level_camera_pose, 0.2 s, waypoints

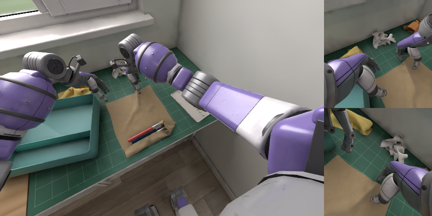R -127 465 423, 21 91 -36, -46 42 78, 32, tips 15 14 124, 15 79 125, 6 43 74, -10 40 66. L -251 420 351, 46 87 -18, 29 -34 -89, 60, tips 15 -10 125, 24 -84 125, 6 -84 125, -10 -40 66. Base. Head -23 56. Camera 498, 0 83 55, 100 0 0
R468616356521591464454542578032t500500500i500500500m500500500r500500500 L437605338546587482529466411060t500500500i500500500m500500500r500500500 B500500500 E500500

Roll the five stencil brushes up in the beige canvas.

R468617356522590462454544577033i500501500
